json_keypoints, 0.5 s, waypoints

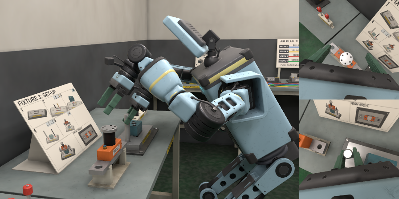R 529 177 129, 56 18 -81, 30 -95 0, 24. L 578 424 254, 59 20 -78, 33 -94 1, 110. Base. Camera 411 1386 490, 1 -98 -22, -100 -1 -1
{"right": {"points": [461.3, 155.4, 225.9, 522.0, 197.7, 128.9, 535.3, 156.1, 128.9]}, "left": {"points": [507.2, 400.2, 347.8, 599.2, 362.6, 254.3, 556.3, 485.3, 253.2]}, "base": [0.0, 0.0, 0.000]}

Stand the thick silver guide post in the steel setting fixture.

{"right": {"points": [460.4, 155.0, 218.7, 523.2, 192.1, 122.0, 533.0, 161.2, 122.0]}, "left": {"points": [506.8, 399.6, 347.8, 598.9, 362.0, 254.3, 556.0, 484.8, 253.2]}, "base": [-0.1, 0.1, 0.000]}
